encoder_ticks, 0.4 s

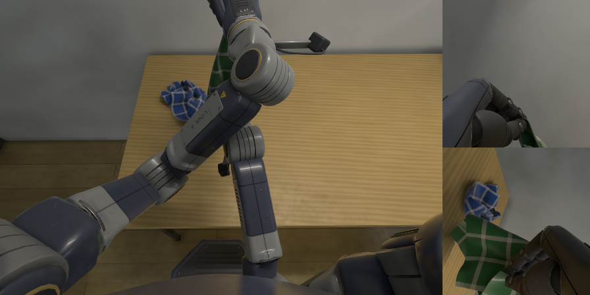R joints 82 -27 -105 111 -27 -50 -71, 508 -23 1003, 74 -41 -53, 49 87 0, 0, tips 15 39 125, 22 48 125, 3 48 126, -12 47 121, -28 49 110. L joints -25 47 -29 97 -52 -84 46, 565 -29 1232, 78 12 -61, -59 -16 -79, 0, tips 19 -49 123, 22 -58 128, 5 -41 121, -12 -47 121, -27 -48 109. Torso joints 635. Base. Head 0 60. Camera 100 0 1479, 50 0 -87, 0 -100 0
2983,1743,856,3305,1738,1478,1243,0,15,39,125,22,48,125,3,48,126,-12,47,121,-28,49,110,1759,2588,1717,3155,1460,1093,2574,0,19,-49,123,22,-58,128,5,-41,121,-12,-47,121,-27,-48,109,635,0,0,2048,2048,2733

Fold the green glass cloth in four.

2982,1744,857,3305,1738,1478,1243,0,20,79,102,18,27,113,5,36,119,-12,47,121,-27,49,110,1759,2588,1717,3155,1460,1093,2574,0,20,-81,103,18,-29,114,5,-38,119,-12,-47,121,-27,-49,109,635,0,0,2048,2047,2733
